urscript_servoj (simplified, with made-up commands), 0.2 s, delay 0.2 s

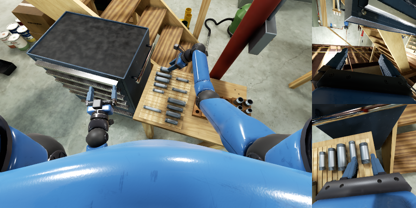R joints 1 37 55 36 -82 104, 687 -100 892, 18 58 -80, 96 -29 0, 40. L joints 5 -44 143 2 -12 -2, 398 244 1078, 99 9 -5, -9 100 0, 94. Torso joints 698. Base. Head 0 66. Camera 90 0 1601, 41 0 -91, 0 -100 0
right: servoj([0.0237, 0.6505, 0.9574, 0.6280, -1.4382, 1.8097])
right: rq_move(146)
left: servoj([0.0957, -0.7621, 2.4988, 0.0382, -0.2177, -0.0405])
left: rq_move(0)
set_torso([0.698])
set_base([0.000, 0.000, 0.0000])
set_head([0.0016, 1.1495])

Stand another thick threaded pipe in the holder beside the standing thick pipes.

right: servoj([0.0188, 0.6539, 0.9452, 0.6286, -1.4244, 1.8087])
left: servoj([0.0963, -0.7621, 2.4987, 0.0405, -0.2173, -0.0426])
